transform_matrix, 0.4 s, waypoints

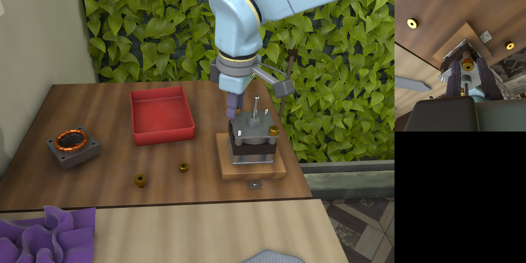R 519 -280 107, 0 0 -100, -51 -86 0, 26. Camera 618 214 463, -5 -77 -63, -100 6 1
matrix: 0.863 -0.505 -0.002 0.519 -0.505 -0.863 -0.002 -0.280 -0.001 0.003 -1.000 0.107; gripper: 0.026

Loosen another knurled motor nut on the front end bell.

matrix: 0.088 -0.996 -0.001 0.525 -0.996 -0.088 0.000 -0.289 0.000 0.001 -1.000 0.106
